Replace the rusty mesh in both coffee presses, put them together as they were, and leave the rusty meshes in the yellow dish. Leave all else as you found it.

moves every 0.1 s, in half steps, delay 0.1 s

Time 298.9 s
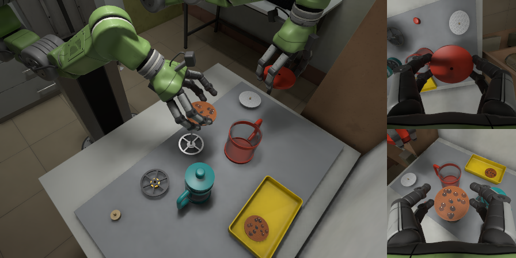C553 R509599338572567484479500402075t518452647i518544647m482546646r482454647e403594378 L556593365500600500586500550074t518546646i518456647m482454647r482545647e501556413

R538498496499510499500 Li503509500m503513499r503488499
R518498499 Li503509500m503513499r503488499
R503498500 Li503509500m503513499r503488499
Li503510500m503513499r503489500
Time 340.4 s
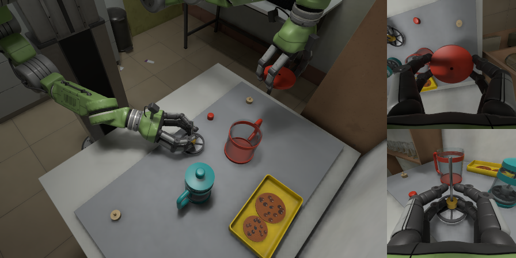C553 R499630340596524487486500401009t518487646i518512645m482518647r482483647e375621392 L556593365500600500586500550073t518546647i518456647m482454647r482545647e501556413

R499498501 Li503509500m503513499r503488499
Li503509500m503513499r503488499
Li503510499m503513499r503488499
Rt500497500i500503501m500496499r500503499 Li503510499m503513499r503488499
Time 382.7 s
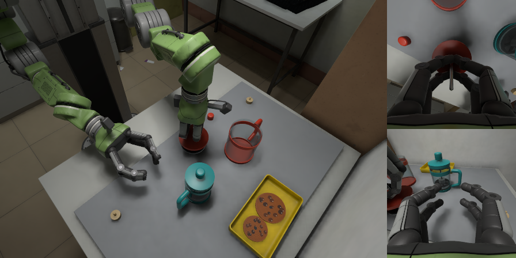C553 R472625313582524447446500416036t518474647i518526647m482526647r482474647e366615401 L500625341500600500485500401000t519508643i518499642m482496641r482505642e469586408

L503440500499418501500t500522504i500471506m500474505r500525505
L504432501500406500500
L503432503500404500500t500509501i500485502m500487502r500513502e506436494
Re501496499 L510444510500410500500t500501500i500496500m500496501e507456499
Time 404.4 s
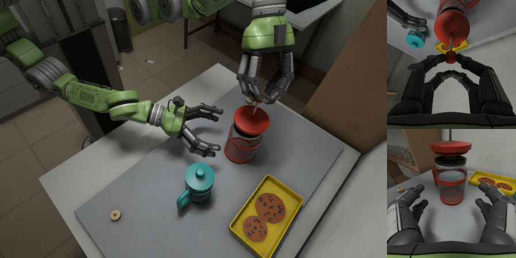C553 R516622338596524487486500401105t518440647i518560646m482560647r482440647e389617384 L537580333512585448597500523014t520513646i518483646m482496645r482504645e487570413

hold
hold
hold
hold
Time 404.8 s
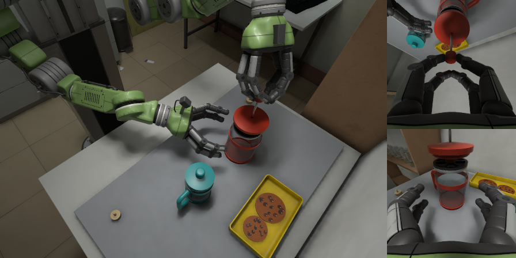C553 R519622338596524486486500401105t518440647i518560646m482560647r482440647e391617383 L536580333512585448597500523015t520513646i518483646m482496645r482504645e487570413

L499498501
hold
hold
hold
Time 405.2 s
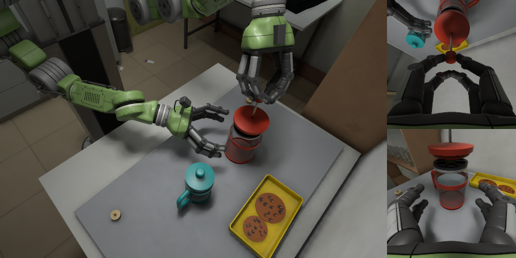C553 R519622338596524486486500401105t518440647i518560646m482560647r482440647e391617383 L537580333512585448597500523015t520513646i518483646m482496645r482504645e487570413

hold
hold
hold
hold
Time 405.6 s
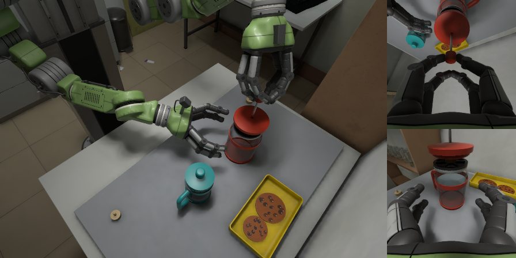C553 R519622338596524486486500401105t518440647i518560646m482560647r482440647e391617383 L537580333512585448597500523015t520513646i518483646m482496645r482504645e487570413

hold
R506508500t500503500i500497500m500497500r500503500 L496498507496500499500
R517520500t500508500i500490501m500490501r500510501 L496500513490500496500t499468481i501548465
R530528499t500503500i500498500m500498500r500502500 L494502520482500495500
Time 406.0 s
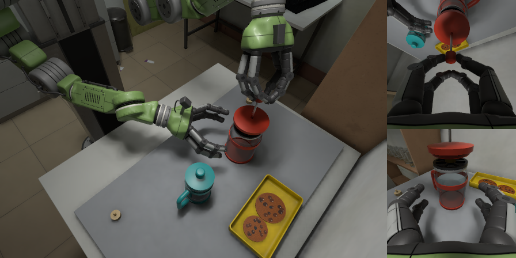C553 R520622338596524486486500401104t518440647i518560646m482560647r482440647e392617383 L536580333512584447597500523015t520513646i518483646m482496645r482504645e487571414

R537530498t500507501i500489501m500490501r500510501 L492500524476500495500
R541522497t500498500i500503500m500503500r500497500 L493500521480500497500
R544510497 L495500515486500497500
R540502495m500505499r500495499
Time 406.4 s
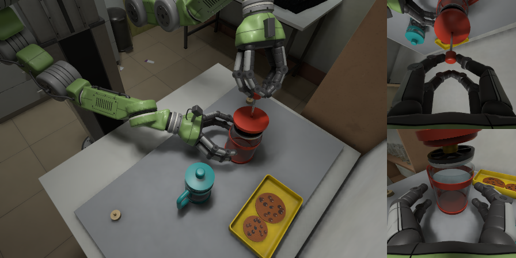C553 R528629337596524487486500401089t518447647i518552647m482552647r482448647e398617380 L535580337515575436597500523015t519513646i518483646m482496645r482504645e484581421

R528500495
R514498497 Le506508494
hold
hold
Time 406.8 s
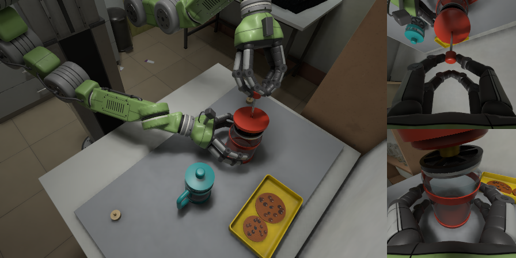C553 R535629336596524487486500401098t518443647i518557647m482557647r482443647e405616378 L536581337516573433597500523015t519513646i518483646m482496645r482504645e484584422

hold
hold
hold
hold
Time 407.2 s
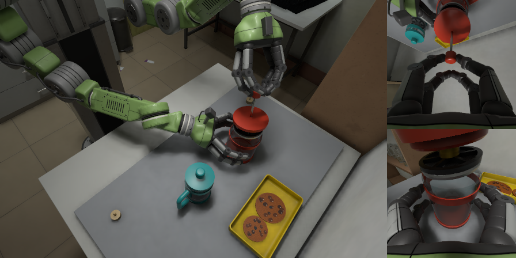C553 R535629336596524486486500401098t518443647i518557647m482557646r482443647e405616378 L535580337516573433597500523015t519513646i518483646m482496645r482504645e484584422

L496498501
hold
hold
hold
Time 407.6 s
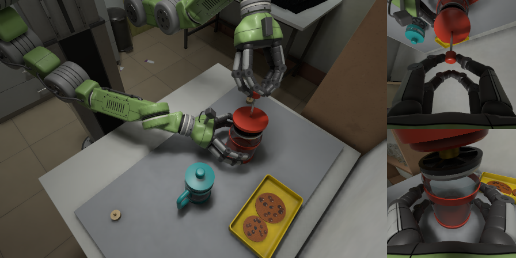C553 R535629336596524486486500401098t518443647i518557647m482557646r482443647e405616378 L535581337516573433597500523015t519513646i518483646m482496645r482504645e484584422

hold
Rt500502500m500499500r500501500
Rt500506500i500495500m500495500r500505500
Ri500490500
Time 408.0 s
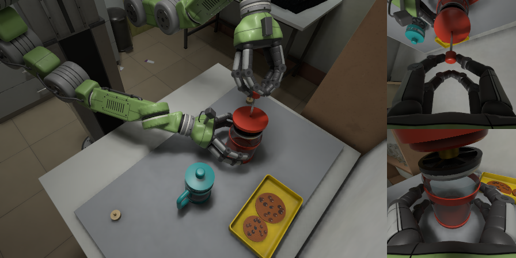C553 R535629336596524486486500401098t518444647i518557647m482557646r482443647e405616378 L535581337516573433597500523015t519513646i518483646m482496645r482504645e484584422

Rm500495500r500505500
Ri500496500m500495500r500505500 Lt499469482i501548464
Ri500502500m500495500r500505500
Rt500501500m500496500r500501500
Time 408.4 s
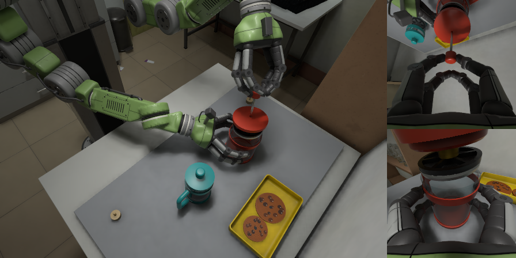C553 R535629336596524486486500401085t518449647i518550647m482550646r482449646e405616378 L535581337516573433597500523015t518514646i518483646m482496645r482504645e484584422

Rt500503500m500499500
Rt500504499
Rt500506500i500490500m500488500r500512500 L497502500
Rt500521498i500467496m500466495r500534495 L497508500
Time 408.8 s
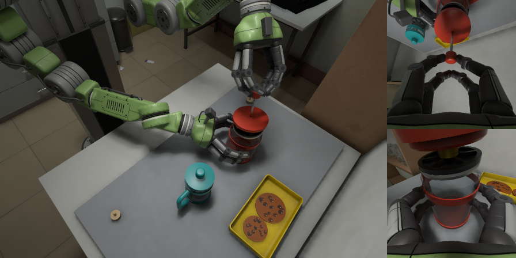C553 R535629336596524486486500401086t518451647i518552647m482550646r482449646e405616378 L535580337516573433597500523015t518514646i518483646m482496645r482504645e484584422

Rt500535493i500449487m500447485r500551486 L497510503
Rt500538491i500447484m500444482r500555483 L497510503
Rt500534493i500452488m500449486r500551486 L496506507
Rt500528496i500460492m500456491r500543491 L494502511
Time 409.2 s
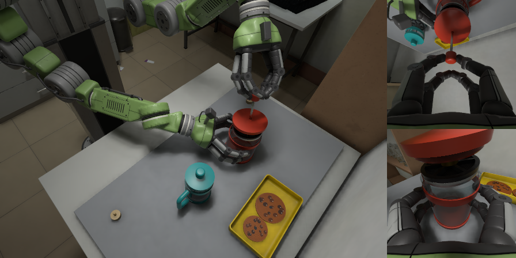C553 R535629336596525486486500401079t518453646i518548647m482548646r482452646e405616378 L535583337516573433597500523015t518514646i518483646m482496645r482504645e483586422

Rt500521498i500470496m500466495r500533495 L496500513
Rt500514500i500479499m500475498r500524498 L496500510
Rt500510500i500485499m500481499r500519499 L497500503503500500500
Rt500508500i500489500m500484500r500515500 L499500496508500500500
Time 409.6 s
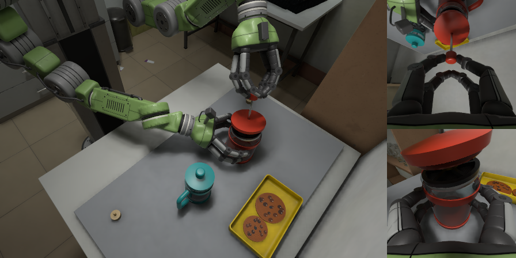C553 R535629336596525486486500401080t518452646i518548647m482548646r482452646e405616378 L535584339516573434597500523014t518514646i518483646m482496645r482504645e483587423

Ri500488500 L499500490510500502500
Rt500512500i500484500m500479499r500520499 L500500489510500502500
Rt500516499i500478498m500474497r500525497 L500502489510500502500
Rt500518499i500475498m500470497r500529497 L499500490508500503500
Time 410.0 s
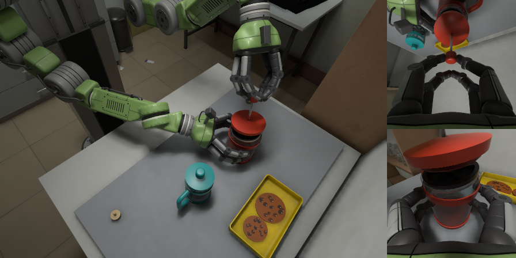C553 R535629336596525486486500401081t518452647i518549647m482549646r482451647e405616378 L535585337515577438597500523014t518514646i518483646m482496645r482504645e484583421

Rt500519498i500474497m500469496r500530496 L500500492508500503500
Rt500518498m500470496r500529496 L502502490508500500500
Rt500517499i500476498m500472497r500528497 L500502489508500500500
Rt500516499i500477498m500473497r500526497 L499504490507500502500
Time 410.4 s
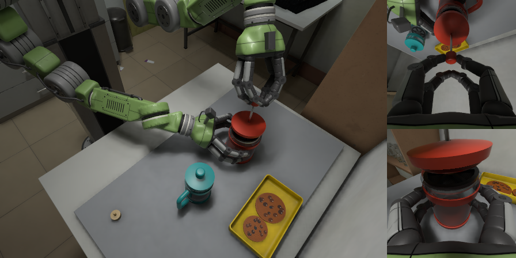C553 R535629336596525486486500401080t518452647i518548647m482548646r482452646e405616378 L536585335513582444597500523014t518514646i518483646m482496645r482504645e485579417

Rt500515499i500478498m500474498r500525498 L499502496504500501500
Rt500514499i500479498m500475498r500524498
Ri500480498m500476498r500523498
hold
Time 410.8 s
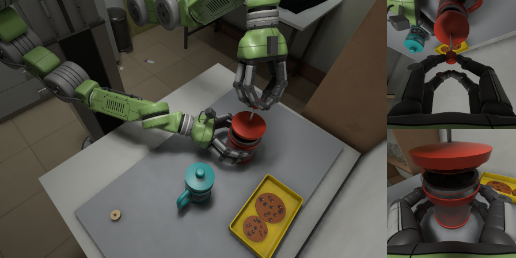C553 R535629336596525486486500401080t518452647i518548647m482548646r482452646e405616378 L536586334513584447597500523014t518514646i518484646m482496645r482504645e486576415

Rt500513499m500477498 L497502500
L499510499
Ri500481499r500522499 L499520496503500500500t501468481i499547465
L500528497
L499532499
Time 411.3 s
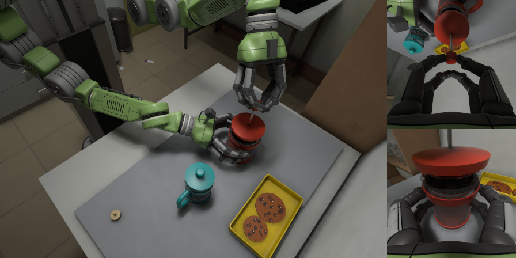C553 R535629336596525486486500401080t518452647i518548647m482548646r482452646e405616378 L536588333513584447597500523014t518514646i518484646m482496645r482504645e486577415

Rm500476498r500523498 L497536500i499547465
Rt500514500i500480499m500475498r500524498 L499538501i499547465
L499540501i499547466
L497538500i499547465
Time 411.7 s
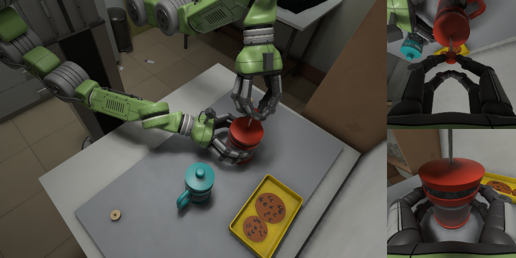C553 R535629336596525486486500401080t518452647i518548647m482548646r482452647e405616378 L536595333513584448597499523014t518514646i518484646m482496645r482504645e485582416

Rt500516499i500478498m500473497r500526497 L497536500i499547465
Rt500518498i500475497m500470496r500528496 L499534501i499547465
Ri500474497r500529496 L497528503i498547465
L496522501i498547465
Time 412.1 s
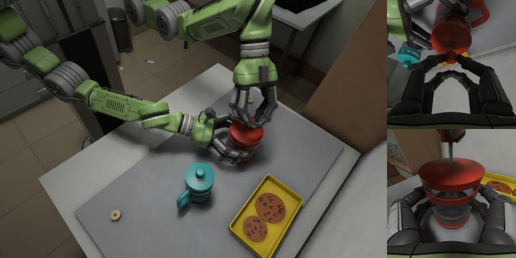C553 R535629336596525487486500401080t518452647i518548647m482548646r482452646e405616378 L536603333513584448597499523014t518514646i518484646m482496645r482504645e484587417

Rt500516499i500476498m500472497r500527497 L497520500i498547465
Rt500515499i500478498m500474498r500525498 L497516500i498547465
Rt500514499i500479498m500475498r500524498 L499510501i498547465
Ri500480499m500476498r500523498 Li498547466
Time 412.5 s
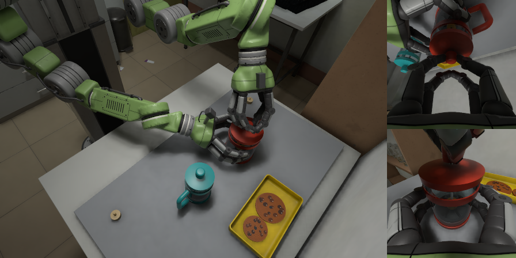C553 R535629336596525486486500401080t518452647i518548647m482548646r482452646e405616378 L536607333513584448597499523014t518514646i518484646m482496645r482504645e483589418

L499504501501500501500i498547466
Li498547466
Li498547465
Rt500510499i500485499m500482499r500518499 Lt501475487i498538477m500533477r500467477
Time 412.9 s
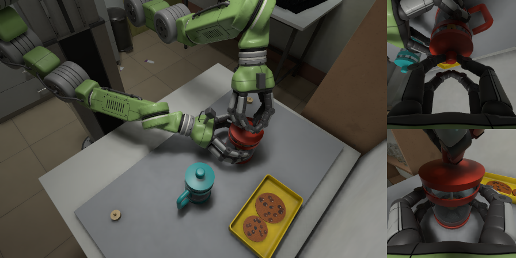C553 R535629336596525486486500401080t518452647i518549647m482548646r482452646e405616378 L536607333512585448597500522014t518514646i518483646m482496645r482504645e483589417

Rt500503500i500495500m500494500r500506500 Lt500491497i499515495m500513494r500487494
Rt500499500i500501500m500501500r500499500 Lt500501500i500500501m500500501r500500501
Rt500499500i500501500m500501500r500499500 L499506501t500501500i500499500m500499500r500501500
Rt500498500i500502500m500502500r500498500 Lt500501499i500499499m500499499r500501499
Rt500498500i500502500m500502500r500498500 Lt500502500i500498500m500499499r500501499
Rt500495500i500504500m500504500r500496500 Lt500505500i500495500m500494500r500506500
Rt500496500 Lt500507500i500493500m500488500r500512500
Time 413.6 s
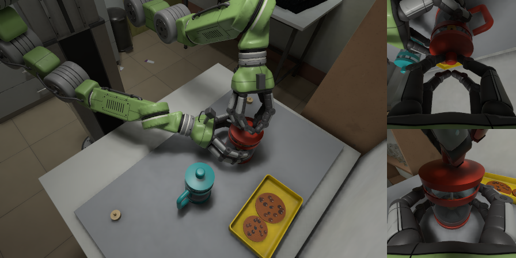C553 R535629336596524486486500401086t518449647i518551647m482551646r482449646e405616378 L536607333512585448597500522020t518517646i518481646m482493646r482507646e483589417

Ri500501500m500502500r500498500 Lt500504500i500495500m500488501r500512501
Lt501500500i500499500
Lt500498500i500503500
Li500504500m500498500r500502500
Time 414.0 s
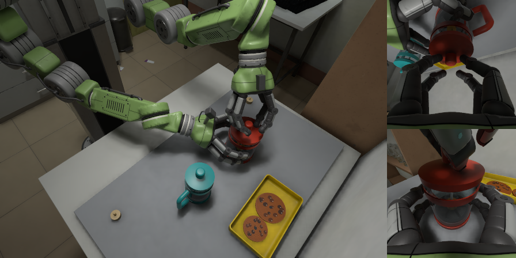C553 R535629336596524486486500401092t518446647i518554647m482554646r482446646e405616378 L536608333512585448597500523031t518522646i518475646m482481646r482519646e483589417

hold
hold
R482498504t500496500i500505499m500505500r500495500 L497486506t500506500i500494500m500493500r500507500
R463494505t500494500i500506499m500506500r500494500 L494472511t500512500i500488500m500488500r500512500
